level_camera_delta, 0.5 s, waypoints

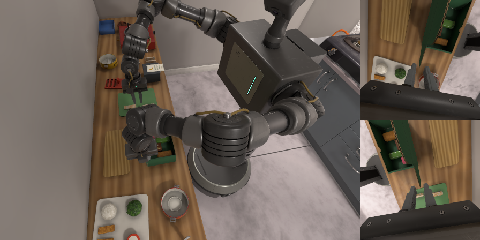R -183 711 616, 2 99 -10, -98 0 -20, 20. L -118 713 313, -2 99 10, 98 0 22, 20. Base. Camera 931, 3 82 58, 100 -4 0

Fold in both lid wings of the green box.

R501532498500499500494 L501532502500501499494 B500500500
